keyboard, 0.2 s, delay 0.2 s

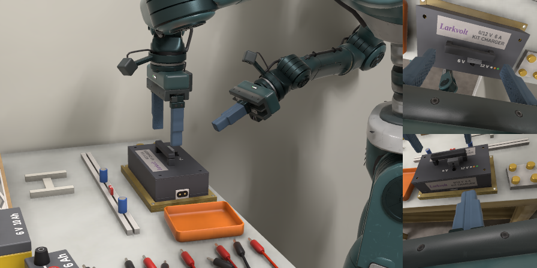R 47 351 1182, -77 47 -43, -49 -1 87, 0. L -57 336 1076, 0 100 1, -38 -1 93, 98. Base. Camera 451, 1 30 95, 100 -3 0

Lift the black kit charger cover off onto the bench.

L> f14
